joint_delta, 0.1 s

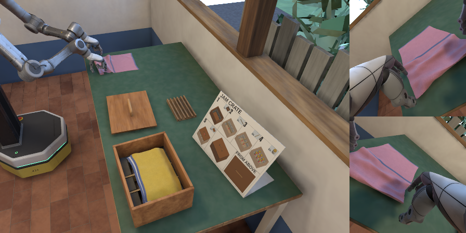R joints 26 23 -49 90 5 -69 57, 637 -124 40, -3 -1 -100, 100 0 -3, 46, tips 12 8 134, 16 94 135, 7 47 80, -11 44 71. L joints 25 17 -45 88 2 -70 53, 639 104 39, -3 0 -100, -100 0 3, 46, tips 12 -8 134, 16 -94 135, 7 -47 80, -11 -44 71. Torso joints 831. Base. Camera 586 -1749 1046, 26 68 -68, 94 -34 2

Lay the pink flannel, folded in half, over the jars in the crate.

R526492500459514521497499t500500500i499500500r500500500 L524494504461508524494501t499500500i500500500m500500500r500500500
